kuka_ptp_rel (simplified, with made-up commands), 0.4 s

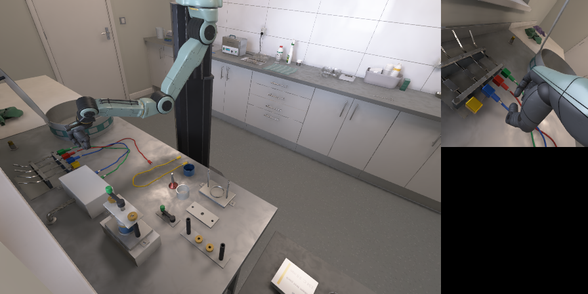R joints 69 33 74 -30 -93 65, 232 -640 77, 8 3 -100, -75 -66 -8, 8, tips 22 37 129, 24 76 131, 8 53 89, -13 48 80. Torso joints 703. Base. Camera 1231 -344 745, -74 32 -59, 35 94 7

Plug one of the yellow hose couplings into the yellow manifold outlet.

PTP_REL {A1 -0.58, A2 -9.71, A3 18.11, A4 9.07, A5 -0.25, A6 -24.42}
GRIP(8.2)
